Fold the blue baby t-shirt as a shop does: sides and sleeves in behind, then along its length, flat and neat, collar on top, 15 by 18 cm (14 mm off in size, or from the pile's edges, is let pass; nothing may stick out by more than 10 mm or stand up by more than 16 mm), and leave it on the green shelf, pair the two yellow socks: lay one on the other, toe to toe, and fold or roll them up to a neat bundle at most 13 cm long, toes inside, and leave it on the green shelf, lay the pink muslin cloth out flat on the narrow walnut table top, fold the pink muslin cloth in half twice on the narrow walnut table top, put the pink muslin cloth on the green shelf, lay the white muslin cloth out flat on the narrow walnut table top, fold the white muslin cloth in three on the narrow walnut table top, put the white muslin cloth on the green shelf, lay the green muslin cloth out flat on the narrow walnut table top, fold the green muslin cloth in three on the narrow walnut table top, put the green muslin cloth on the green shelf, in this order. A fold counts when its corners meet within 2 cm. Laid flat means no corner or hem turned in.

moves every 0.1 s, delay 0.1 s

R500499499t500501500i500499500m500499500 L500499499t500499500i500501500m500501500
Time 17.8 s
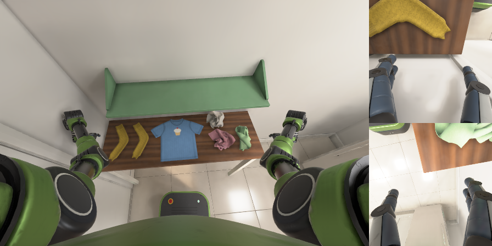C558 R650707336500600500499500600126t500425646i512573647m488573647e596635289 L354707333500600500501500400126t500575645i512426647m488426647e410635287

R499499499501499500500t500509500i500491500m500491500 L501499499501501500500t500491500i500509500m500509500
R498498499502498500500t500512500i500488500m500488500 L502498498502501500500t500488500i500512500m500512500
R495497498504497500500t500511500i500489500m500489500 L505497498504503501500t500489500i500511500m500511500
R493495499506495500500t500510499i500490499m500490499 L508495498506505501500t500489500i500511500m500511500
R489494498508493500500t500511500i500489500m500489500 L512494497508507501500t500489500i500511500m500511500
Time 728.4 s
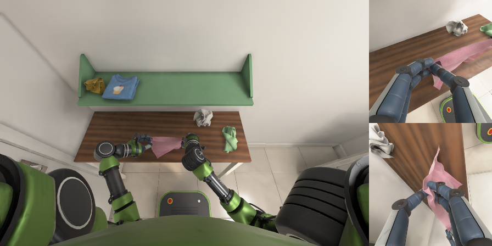C558 R506683328476588542467533412000t500493646i512502647m488503648e572654227 L454677329532563570586511451000t500507646i512498647m488496647e458653222

R501526520500498497500 L500527522499503504500
R501525519 L500527521500502503500
R500524518499500498500 L500526521
R500524518 L501526521501501502500
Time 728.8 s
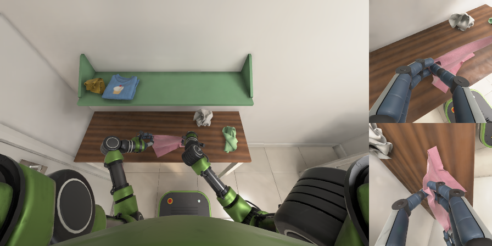C558 R506692335478588541470534411000t500493646i512502647m488503648e568654229 L454686336531565569584514448000t500507646i512498647m488496647e455654228

R500524518498500499500 L501526521501502502500
R500523519498500499500 L500525521501502502500
R501522519 L500524521501502502500
R500519518499500499500 L500523521
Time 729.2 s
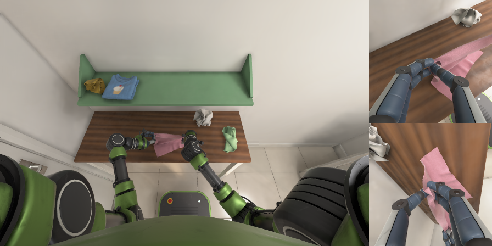C558 R506699341479590539470532410000t500493646i512502647m488503648e564655234 L454694344532565569583516447000t500507646i512498647m488496647e452655234

R501518516499500499500 L500521519500501502500
R501514514499500499500 L500518517
R501512512499500499500 L501514513500501501500
R500508509 L501510510501501501500
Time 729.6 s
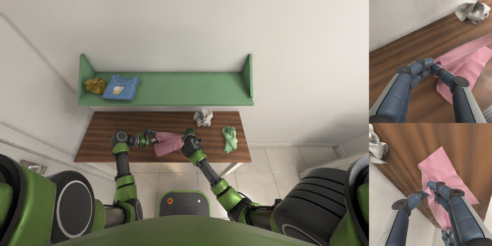C558 R506705346480590538470531410000t500493646i512502647m488503648e561655237 L454701349531565569582517446000t500507646i512498647m488496647e450655239

R500505506 L501507506
L500504504
hold
R501500500
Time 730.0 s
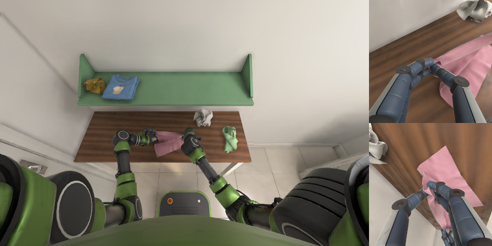C558 R506706347480590538470531410000t500493646i512502647m488503648e560655239 L454703351531565569582518445000t500507646i512498647m488496647e449655241

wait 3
R500499499
hold
hold
R500498499e499505501 Le500505500
Re500510501 L500498499e500510499
Re500515501 Le500515499
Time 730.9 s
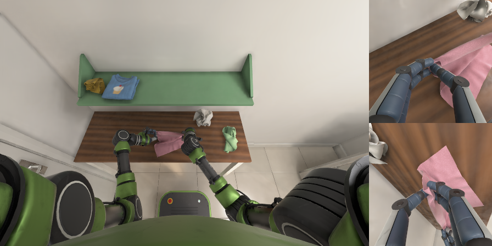C558 R506706348480590538470531410000t500493646i512502647m488503648e560656239 L454703351531565569582518445000t500507646i512498647m488496647e449656241

Re500519501 Le500519499
Re499522501 Le500522500
Re499525501 Le500525500
Re499526502 Le500526501
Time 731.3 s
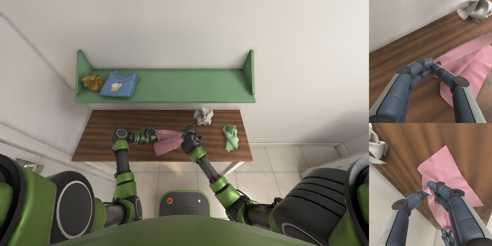C559 R501701351479590537472531409000t500493646i512502647m488503648e557658243 L449697354530565569583518447000t500507646i512498647m488496647e446658243

Re498527502 Le500527501
Re498528503 Le499528502
Re497529504 L501499499e499529503
Re497528504 Le499528503
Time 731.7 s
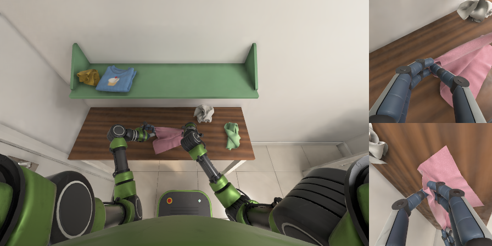C559 R504697351480590538471531410000t500493646i512502647m488503648e559662243 L452693354531565569582518446000t500507646i512498647m488496647e448662244

Re497526505 Le499526504
R501500499e497523505 Le499523504
Re497520504 L500500499e499520504
Re497517504 Le499517503
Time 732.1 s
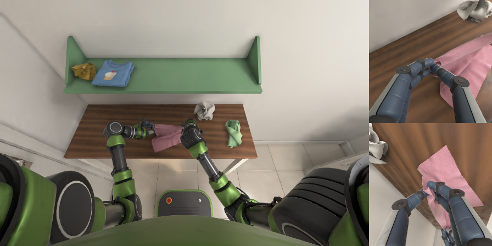C558 R502684353480590538471531410000t500493646i512502647m488503648e555658246 L449681357531565569582518446000t500507646i512498647m488496647e444658248

R500500499
hold
hold
hold
